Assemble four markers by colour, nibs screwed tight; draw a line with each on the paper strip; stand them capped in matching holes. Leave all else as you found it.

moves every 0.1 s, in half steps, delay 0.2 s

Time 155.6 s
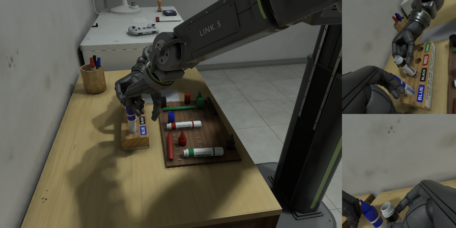C532 R470588403525534410404501474008t513524604i513553606m506538553r492536548l482535542e537563498 L484583381500600499582500442031t513482604i520439606m506439605r492466556l482468550e554502328

R501512503
R502514501
R502512501
R502510501
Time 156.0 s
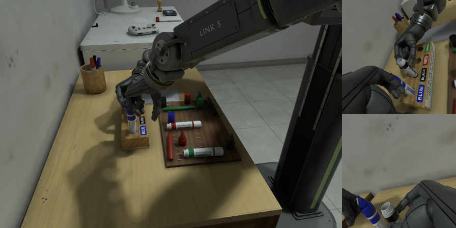C532 R470591403525534410404501474008t513524604i513553606m506538553r492536548l482535542e538563497 L484583381500600499582500442031t513482604i520439606m506439605r492466556l482468550e554502328

hold
hold
hold
hold
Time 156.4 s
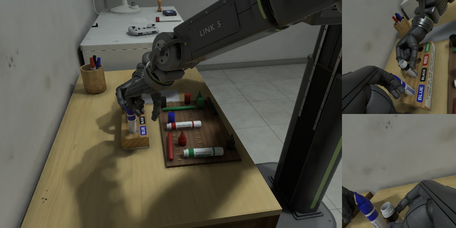C532 R470592403525534409404501474008t513524604i513553606m506538553r492536548l482535542e538564495 L484583381500600499582500442031t513482604i520439606m506439605r492466556l482468550e554502328

hold
hold
R501500503t499508498r500501499
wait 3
Rt500504499i501495499
Rt499500500i500499500
Rt500499500i500501500
Rt500499500i500502500
Rt500498500i500502500
Rt500497500i500503500
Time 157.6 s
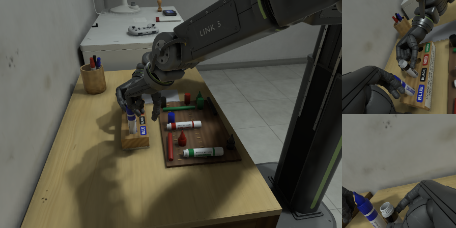C532 R470593403525534410404501474011t513522605i513554606m506538553r492536547l482535542e538564495 L484583381500600499582500442031t513482604i520439606m506439605r492466556l482468550e554502328

Rt500494500i500507500m500499504r500499503l500499502
Rt500496500m500498506l500498504
Rt500498500m500498506r500498506l500499503
Rm499500505r500500503l501499505
Ri500500499m499501504r500501503
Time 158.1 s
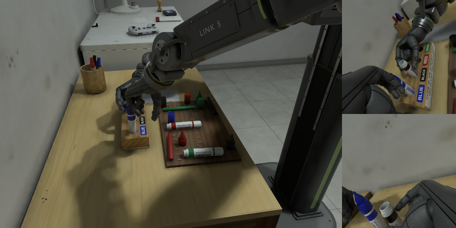C532 R470593403525534410404501474017t513518605i513559606m506537555r492536548l482534543e538564495 L484583381500600499582500442031t513482604i520439606m506439605r492466556l482468550e554502328

Rr500500502
R501496507500498500500
R498490517502498501500l500500501
R499484529505490507500r500499501
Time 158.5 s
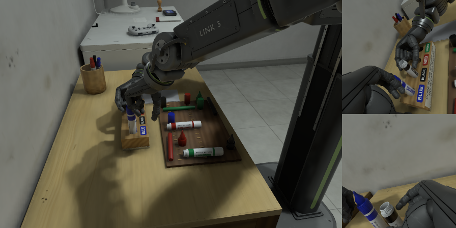C532 R470593403525534410404501474019t513517605i513561605m505537562r492535553l482533549e538564495 L484583381500600499582500442031t513482604i520439606m506439605r492466556l482468550e554502328

R501478538511478519500
R511474544518460534500
R525474544525444549500r500500501
R546476542528430559500
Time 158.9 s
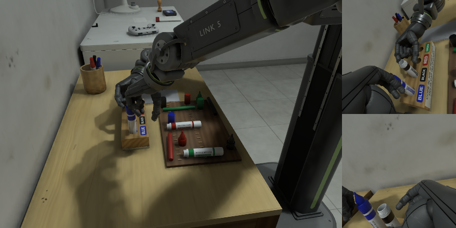C532 R470591407528538412405498469019t513517605i513561605m505537562r492534555l482533550e537563498 L484583381500600499582500442031t513482604i520439606m506439605r492466556l482468550e554502328

R563480544527422566500e475472536
R581486548523418568500e483476545
R595490551518416570500e493480548
R605494554512414569500
